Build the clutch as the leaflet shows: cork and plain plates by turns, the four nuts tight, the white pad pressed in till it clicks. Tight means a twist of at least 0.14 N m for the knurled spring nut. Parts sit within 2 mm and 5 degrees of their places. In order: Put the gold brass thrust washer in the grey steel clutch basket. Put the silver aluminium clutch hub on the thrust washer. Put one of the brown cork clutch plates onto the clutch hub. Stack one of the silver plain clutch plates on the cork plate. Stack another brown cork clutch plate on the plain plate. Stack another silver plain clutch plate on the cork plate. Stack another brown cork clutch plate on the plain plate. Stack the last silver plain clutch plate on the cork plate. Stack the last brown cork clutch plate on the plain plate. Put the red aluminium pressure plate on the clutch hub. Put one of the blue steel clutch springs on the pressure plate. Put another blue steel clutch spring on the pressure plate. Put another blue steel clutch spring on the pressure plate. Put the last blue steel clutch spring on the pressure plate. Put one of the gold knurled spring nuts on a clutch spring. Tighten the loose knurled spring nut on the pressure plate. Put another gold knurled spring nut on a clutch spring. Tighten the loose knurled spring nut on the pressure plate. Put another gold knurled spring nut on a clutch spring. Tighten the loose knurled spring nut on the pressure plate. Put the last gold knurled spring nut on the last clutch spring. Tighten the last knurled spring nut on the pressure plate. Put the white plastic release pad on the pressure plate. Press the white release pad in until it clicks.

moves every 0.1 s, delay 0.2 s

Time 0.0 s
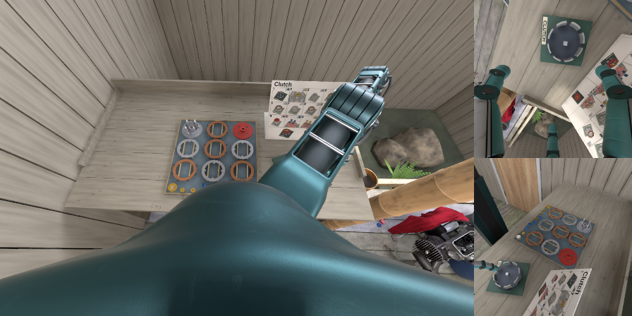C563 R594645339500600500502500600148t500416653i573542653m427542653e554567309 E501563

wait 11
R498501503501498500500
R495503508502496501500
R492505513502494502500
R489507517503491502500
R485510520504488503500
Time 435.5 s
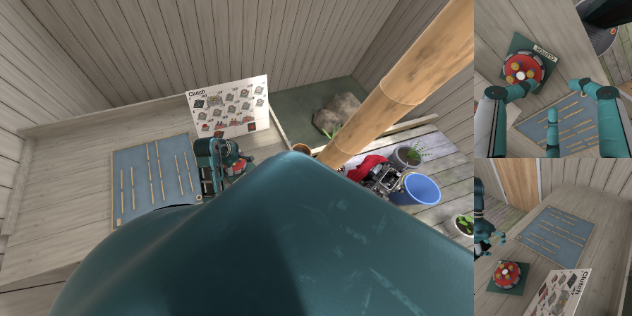C563 R488672327500600500426500432060t500461653i533519652m467519652e485642256 E447563

hold
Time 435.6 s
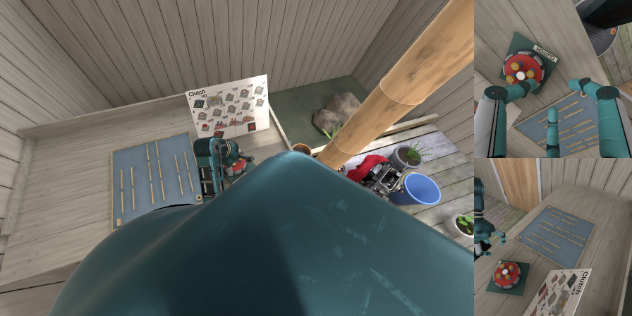C563 R488672327500600500426500432060t500461653i533519652m467519652e485642256 E447563

done
